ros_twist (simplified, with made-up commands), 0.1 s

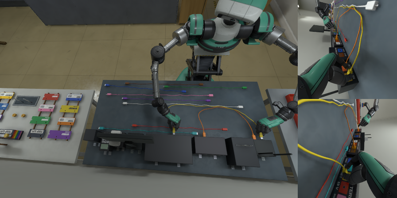R 717 -319 47, 70 2 -72, 1 100 4, 4, tips 14 33 124, 16 59 126, 6 45 62, -10 43 55, -22 42 51. L 716 212 47, 68 -1 -73, 1 100 -1, 4, tips 15 -33 125, 16 -59 126, 7 -45 63, -10 -43 56, -22 -41 51. Base. Camera 906 -398 939, -41 -11 -91, -7 99 -8

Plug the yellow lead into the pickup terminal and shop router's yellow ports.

right_twist: {linear: {x: 0.000, y: 0.000, z: 0.000}, angular: {x: 0.00, y: 0.00, z: 0.00}}
right_gripper: {position: 0.000}
right_thumb: {thumb_x: 0.000, thumb_y: 0.000, thumb_z: 0.000}
right_index: {index_x: 0.000, index_y: 0.000, index_z: 0.000}
right_middle: {middle_x: 0.000, middle_y: 0.000, middle_z: 0.000}
right_ring: {ring_x: 0.000, ring_y: 0.000, ring_z: 0.000}
right_little: {little_x: 0.000, little_y: 0.000, little_z: 0.000}
left_twist: {linear: {x: 0.001, y: 0.005, z: 0.002}, angular: {x: -0.04, y: -0.01, z: 0.04}}
left_gripper: {position: 0.000}
left_thumb: {thumb_x: 0.000, thumb_y: 0.000, thumb_z: 0.000}
left_index: {index_x: 0.000, index_y: 0.000, index_z: 0.000}
left_middle: {middle_x: 0.000, middle_y: 0.000, middle_z: 0.000}
left_ring: {ring_x: 0.000, ring_y: 0.000, ring_z: 0.000}
left_little: {little_x: 0.000, little_y: 0.000, little_z: 0.000}
cmd_vel: {linear: {x: 0.000, y: 0.000}, angular: {z: 0.00}}
